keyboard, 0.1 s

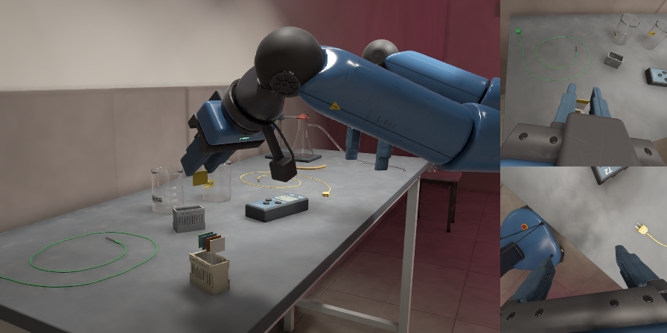R 260 181 1011, -8 100 3, -42 -6 91, 94. L -72 121 647, -51 61 60, 77 1 64, 25. Base. Camera 302, 0 19 98, 100 0 0

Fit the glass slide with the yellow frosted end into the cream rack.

L> d1 f11 x3
